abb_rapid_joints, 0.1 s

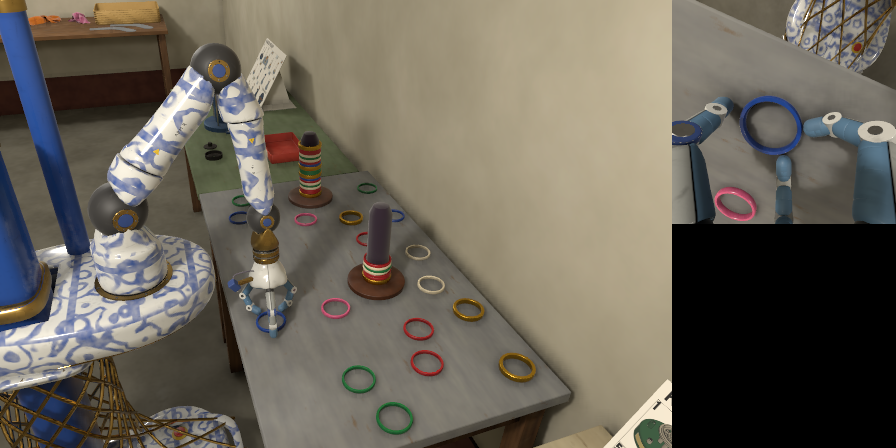R joints -14 37 -17 140 -2 6 -80, 341 -52 4, -2 -18 -98, 13 98 -18, 73, tips 0 -70 147, 28 16 133, -27 16 132. Torso joints 557. Base. Camera 168 -989 837, 29 80 -52, 95 -33 2
MoveAbsJ [-14.3,36.7,-16.8,140.0,-1.7,6.0,-80.4], vmax, fine, tool0;
g_MoveTo 73.1;
Set_thumb [0.0,-70.3,146.6];
Set_index [27.6,15.7,132.6];
Set_middle [-27.5,15.6,132.3];
Set_torso [557.0];
Set_base [0.0,0.0,0.0];

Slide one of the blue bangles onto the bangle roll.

MoveAbsJ [-14.3,36.6,-16.8,140.0,-1.7,6.0,-80.4], vmax, fine, tool0;
g_MoveTo 70.7;
Set_thumb [0.0,-62.3,147.6];
Set_index [28.2,15.9,132.6];
Set_middle [-27.7,16.1,132.3];
